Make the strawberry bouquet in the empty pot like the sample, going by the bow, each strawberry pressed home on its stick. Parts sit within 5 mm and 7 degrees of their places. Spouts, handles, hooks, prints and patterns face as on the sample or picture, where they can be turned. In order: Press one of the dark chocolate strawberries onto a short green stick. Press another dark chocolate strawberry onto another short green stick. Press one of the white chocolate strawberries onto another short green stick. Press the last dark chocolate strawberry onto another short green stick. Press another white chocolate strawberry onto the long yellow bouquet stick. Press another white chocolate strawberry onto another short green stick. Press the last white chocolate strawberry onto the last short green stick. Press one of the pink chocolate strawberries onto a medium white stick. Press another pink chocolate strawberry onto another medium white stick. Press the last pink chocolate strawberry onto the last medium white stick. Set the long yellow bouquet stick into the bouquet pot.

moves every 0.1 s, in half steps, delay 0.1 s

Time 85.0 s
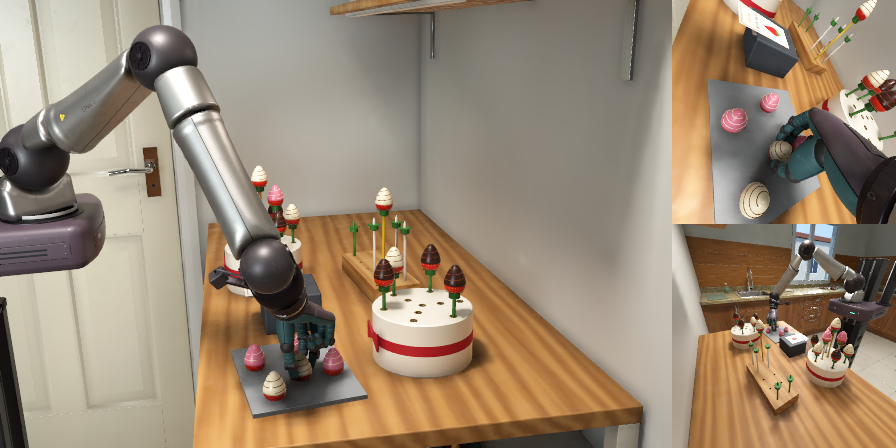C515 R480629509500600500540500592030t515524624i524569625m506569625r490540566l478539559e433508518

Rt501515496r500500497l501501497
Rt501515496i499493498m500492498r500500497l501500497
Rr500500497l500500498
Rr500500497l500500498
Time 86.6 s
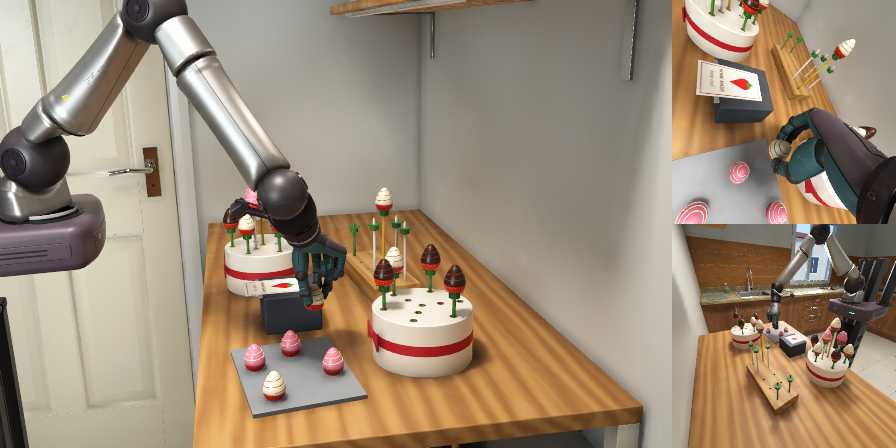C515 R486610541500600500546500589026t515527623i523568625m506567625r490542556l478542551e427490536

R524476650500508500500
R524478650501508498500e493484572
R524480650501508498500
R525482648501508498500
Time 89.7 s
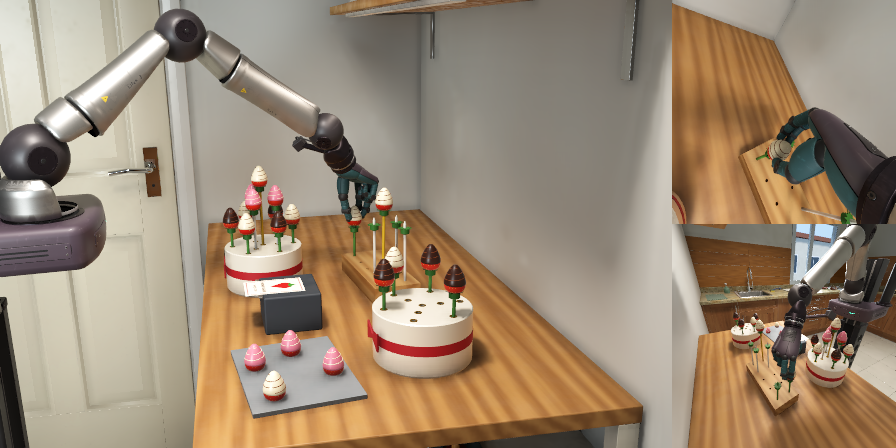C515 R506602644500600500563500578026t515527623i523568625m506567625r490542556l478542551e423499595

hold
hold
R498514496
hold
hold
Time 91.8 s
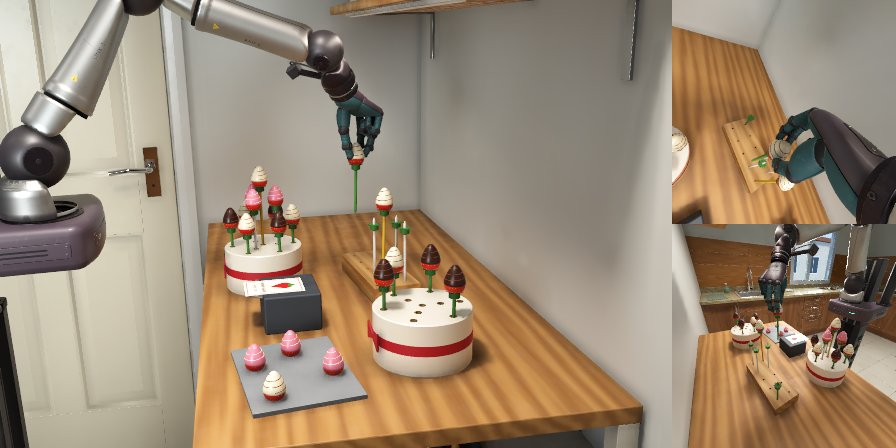C515 R507559608500600500563500578025t515527624i525567625m506566625r490543556l478542551e410478578

R512470343
R516476343
R519478343
R524482343
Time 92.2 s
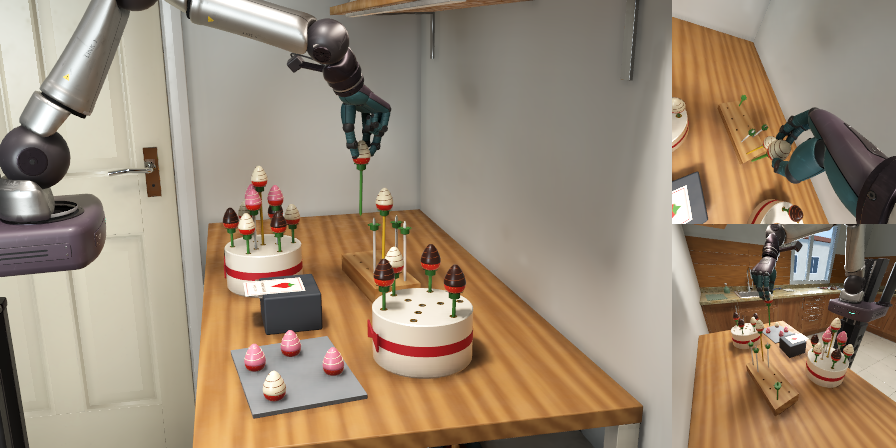C515 R509555584500600500563500578025t515527624i525567625m506566625r490543556l478542551e411476569

R526486343e541522448
R530490345e548530448
R533498344
R536504347
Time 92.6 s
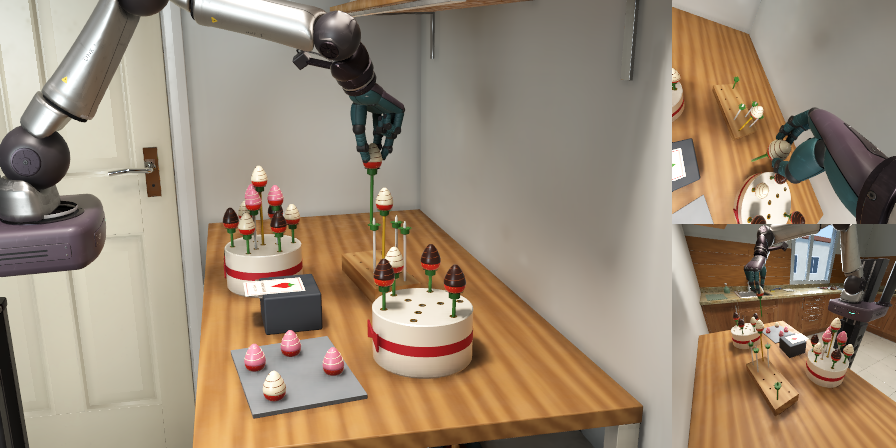C515 R514553560500600500563500578025t515527624i525567625m506566625r490543556l478542551e416478561

R536514347
R538526350
R538542355
R537562367
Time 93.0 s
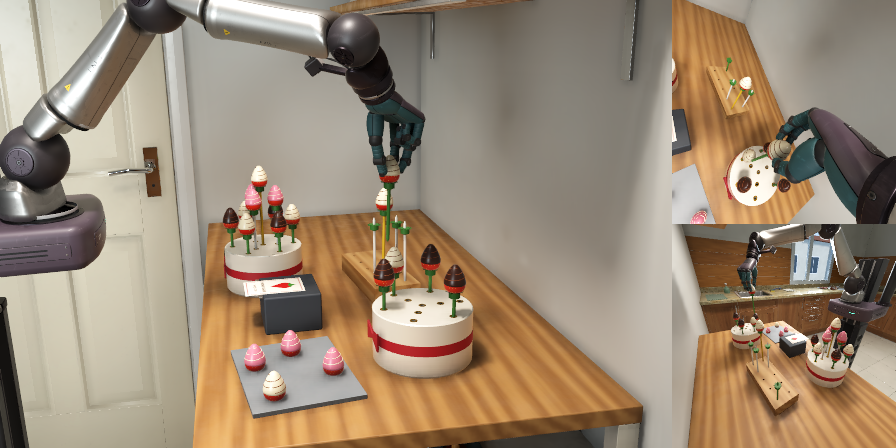C515 R519554539500600500562500578025t515527624i525567625m506566625r490543556l478542551e425486550

R533582380e560590427
R525598407
R518604433
R509592461
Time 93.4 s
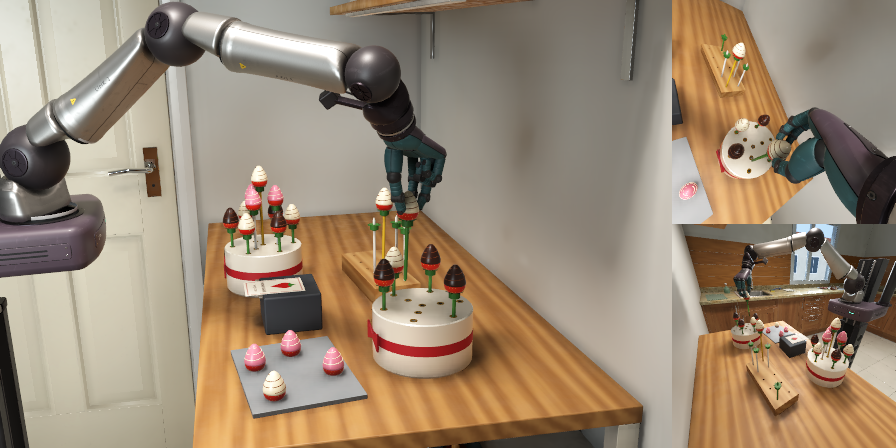C515 R525568518500600500562500578025t515527624i525567625m506566625r490543556l478542551e435499538

R504572479
R501544491
Rt503514496m500495498
hold
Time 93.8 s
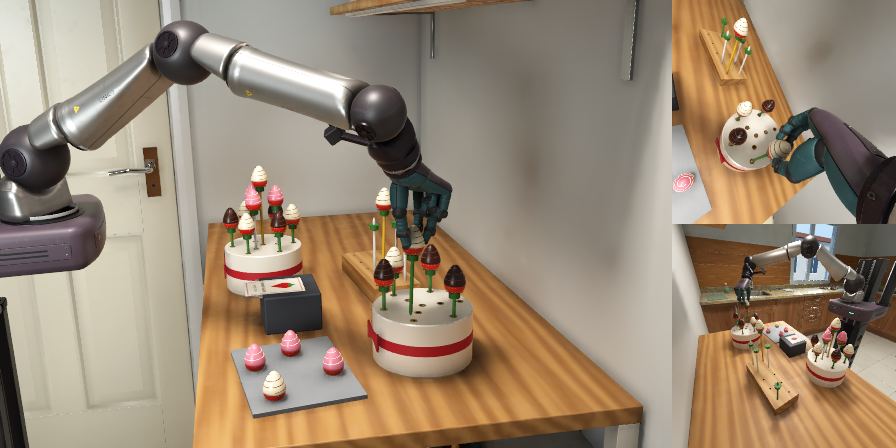C515 R526579514500600500562500578025t515527624i525567625m506566625r490543556l478542551e438506534

Rt502516496i498490497m500493498
hold
hold
hold
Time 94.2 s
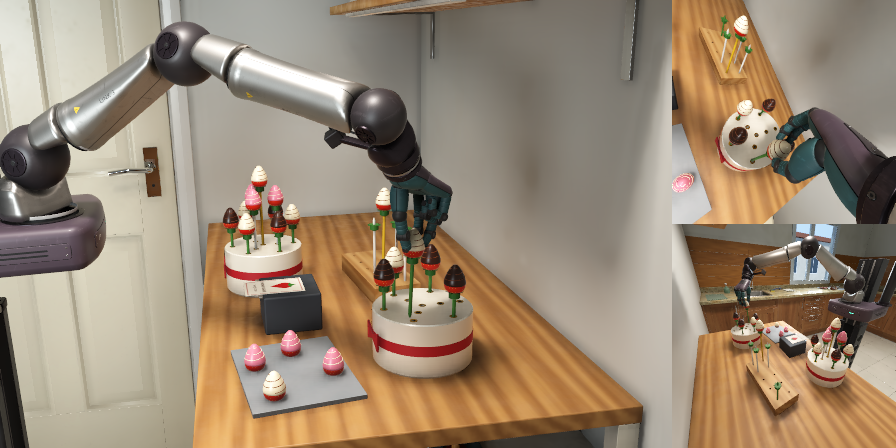C515 R526579514500600500563500578025t515527624i524567625m506566625r490543556l478542551e438506534

hold
R503498499
R507500497
R508502495
R505506496
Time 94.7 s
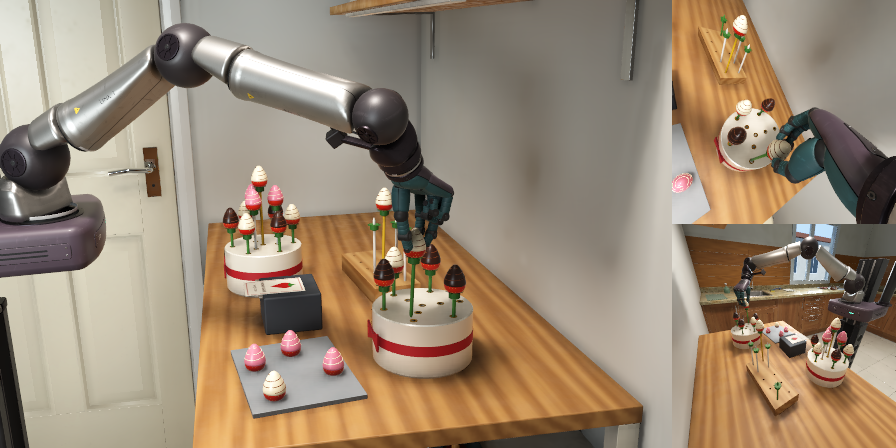C515 R527579514500600500563500578025t515527624i524567625m506566625r490543556l478542551e439507533

R501510498
R497514501
R497514501
R497510501
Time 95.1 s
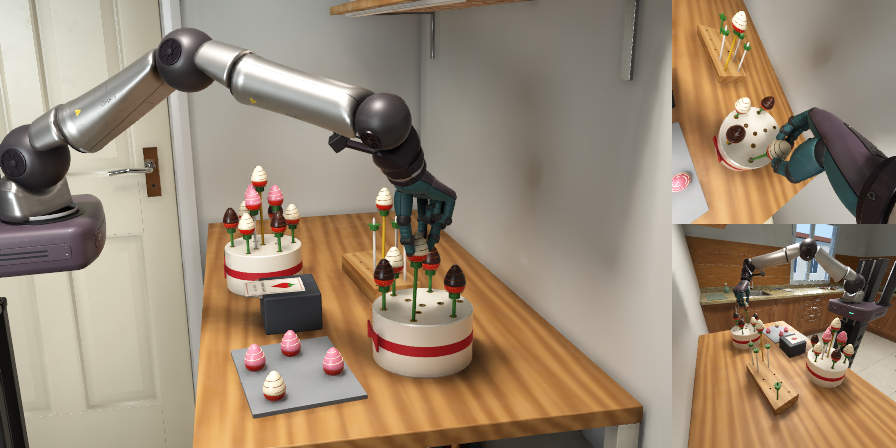C515 R528581514500600500563500578025t515527624i524567625m506566625r490543556l478542551e439509533

hold
hold
hold
R496520502
R493542503
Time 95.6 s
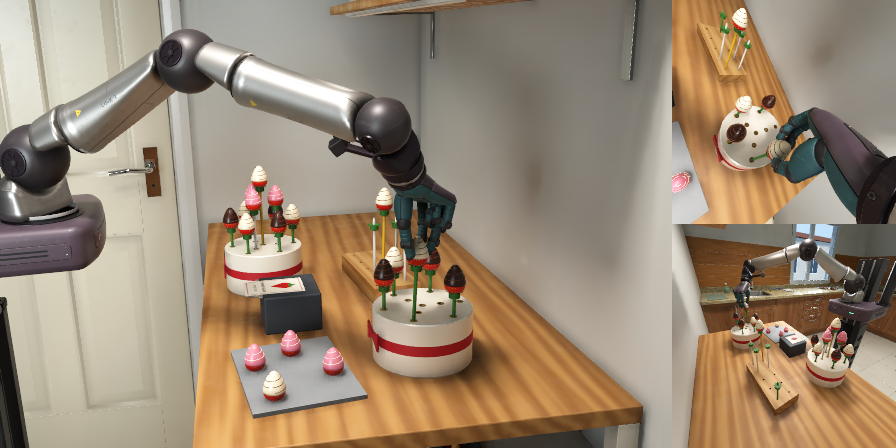C515 R528583514500600500563500578025t515527624i524567625m506566625r490543556l478542551e440509532

R492558502
R492560502
R493552500
R494540501t501512497i499493498m500495498
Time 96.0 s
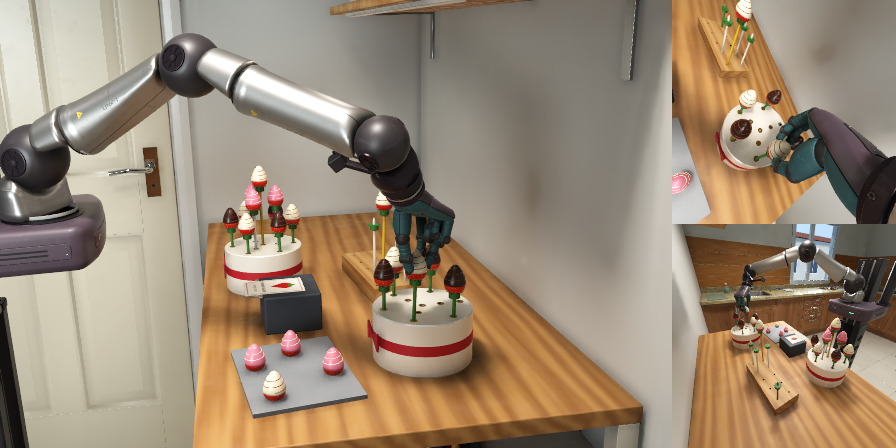C515 R527590514500600500563500578025t515527624i524567625m506566625r490543556l478542551e440511532

R494524501t500504499i500498499m500498499
R496514502t500499500i500501500m500501500
Rt500497500i500503500m500503500
R497504501t500495500i500505500m500505500
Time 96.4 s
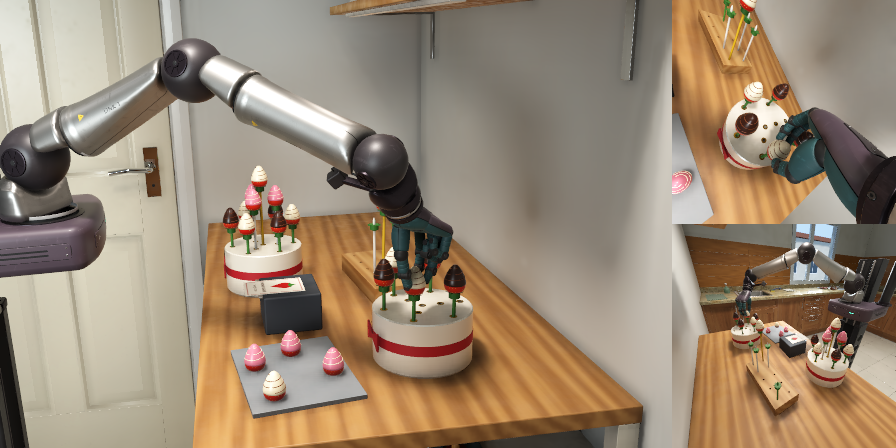C515 R527595514500600500563500578027t515525624i525568625m506567625r490543556l478542551e441513532

R497500501t500491500i500509500m500510500r500499502l501498502
Rt500493500i499506500r500498506l500499503
Rt500496500r500499504l500499504
Rm501501500r500499503l500499503
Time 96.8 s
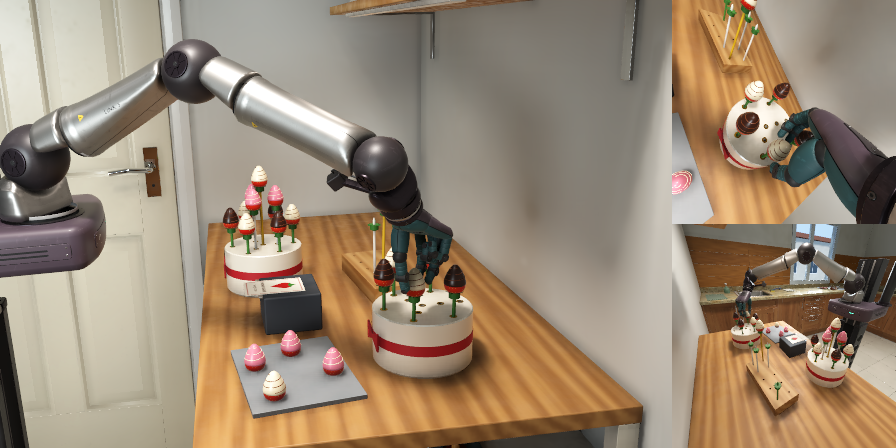C515 R527596514500600500563500578041t515519624i525575625m506574625r490542557l478541552e441513532

R497494501r500500502l501497504
R494474498l501498503
R486448496500502500500r500500502l501499503e488470511
R460426488500504500500r500500502e473440516
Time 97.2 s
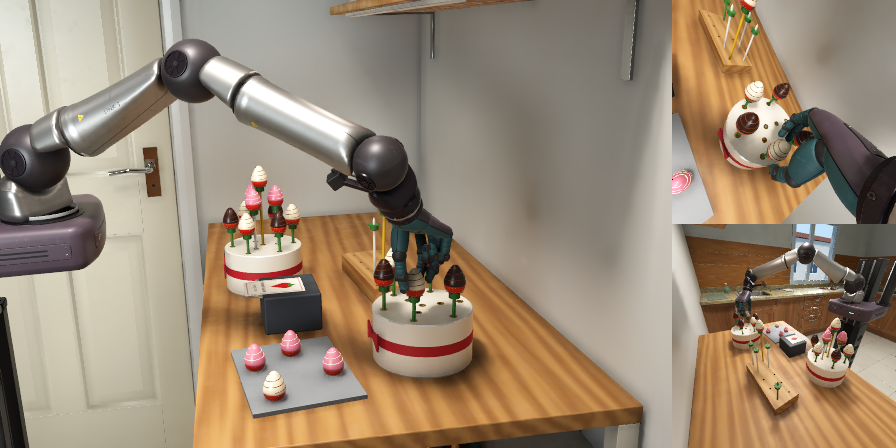C515 R527595514500600500563500578045t515517624i524576625m507577625r490541562l479538557e441512532

R432416479500506500500r500500502e457416518
R400434466500506500500r500500502l500501501e444406513
R379462459500506500500
R368496454500506500500r500499501
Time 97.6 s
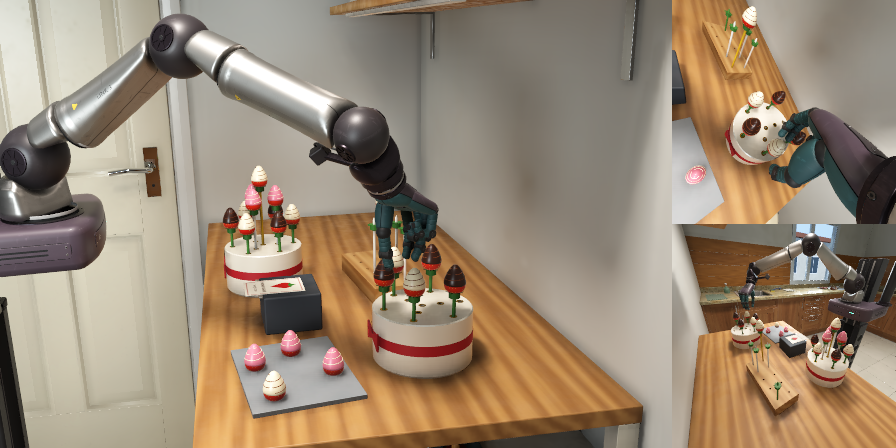C515 R519584511500600500564500576045t515517624i524576625m507577625r490541565l479539559e436501534

R364520452500506500500
R366538453500506500500
R369550455499506502500
R374564458499506502500e472480477
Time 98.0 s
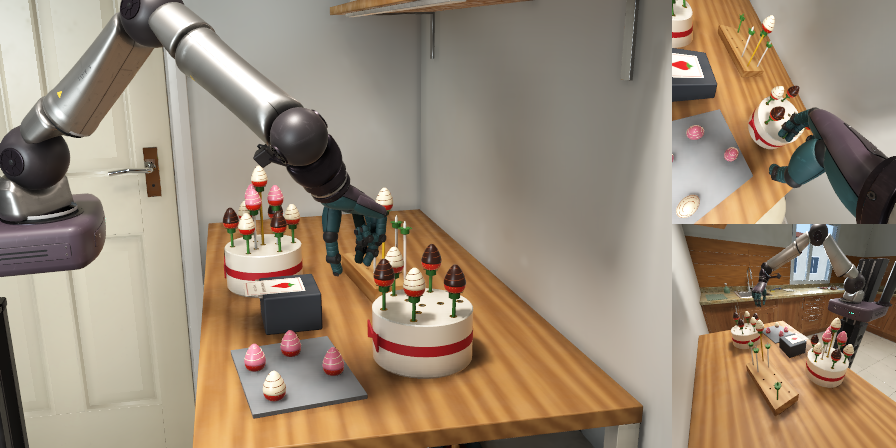C515 R499585504501600500567499574045t515517624i524576625m507577625r490540566l479539559e426490533

R380576460499506502500e484496473
R394592464500506500500
R408606469500506500500
R429612477500506500500
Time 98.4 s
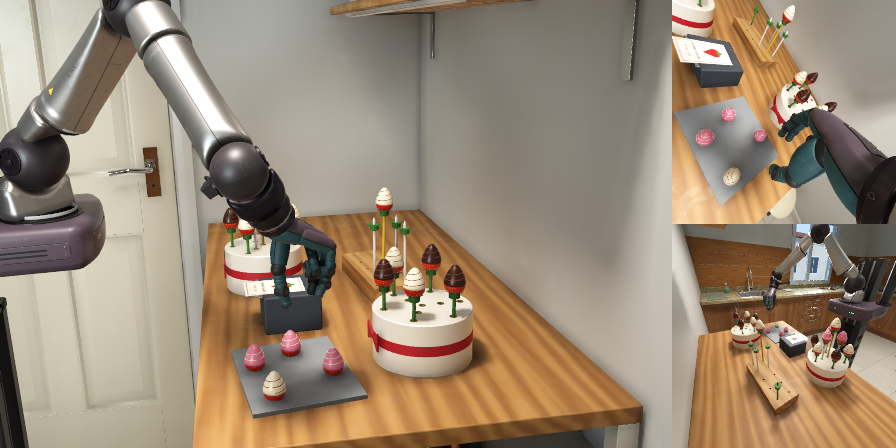C515 R480596497500600500570500572045t515517624i524576625m507577625r490540566l479539559e423488528

R449608483500506500500
R469592492
R482570495
R491542499500502500500
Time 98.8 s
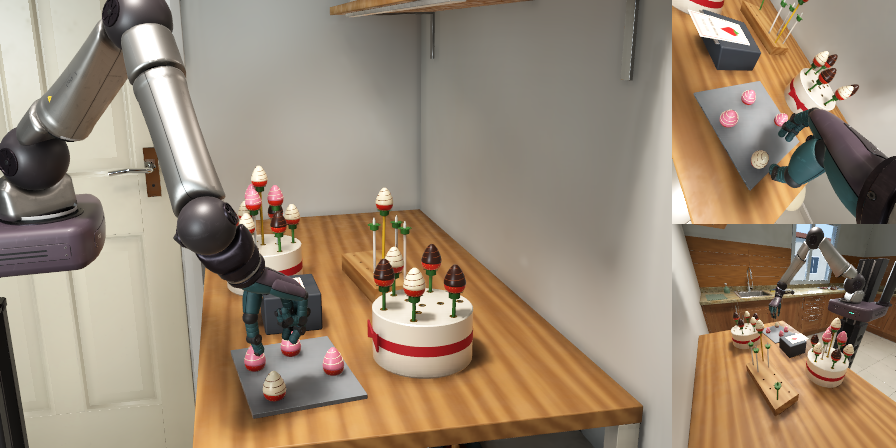C515 R472611494500600500571500570045t515517624i524576625m507577625r490540566l479539559e425494521

hold
hold
hold
hold
